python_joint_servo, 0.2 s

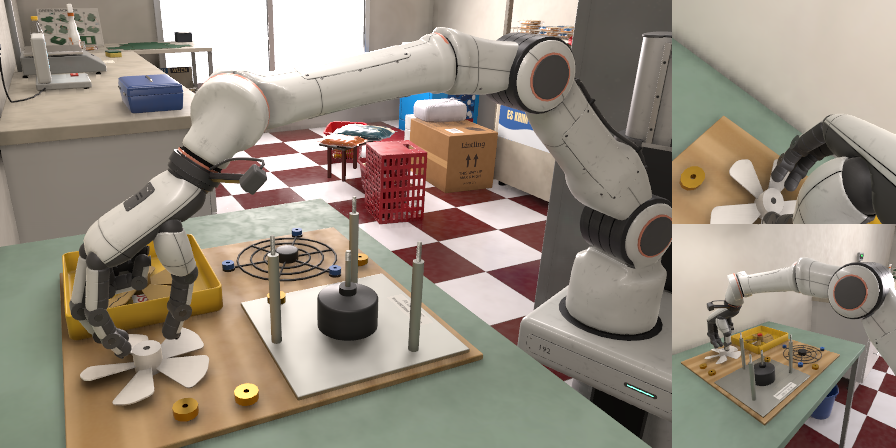R joints 24 37 62 -10 52 -20, 793 -290 883, 0 0 -100, 94 -34 0, 38, tips 21 37 176, 34 96 178, 9 96 178, -14 57 93, -30 55 85. Torso joints 316. Base. Camera 1065 313 1272, -65 -66 -37, -71 70 0
arm.servo_j([0.417, 0.641, 1.077, -0.175, 0.910, -0.341])
arm.gripper.move(0.038)
arm.move_thumb(0.021, 0.037, 0.176)
arm.move_index(0.034, 0.096, 0.178)
arm.move_middle(0.009, 0.096, 0.178)
arm.move_ring(-0.014, 0.057, 0.093)
arm.move_little(-0.030, 0.055, 0.085)
torso.move(0.316)
base.move(0.000, 0.000, 0.000)

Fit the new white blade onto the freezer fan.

arm.servo_j([0.416, 0.644, 1.103, -0.163, 0.875, -0.333])
arm.gripper.move(0.037)
arm.move_thumb(0.021, 0.038, 0.176)
arm.move_index(0.034, 0.095, 0.178)
arm.move_middle(0.009, 0.094, 0.178)
arm.move_little(-0.030, 0.055, 0.084)
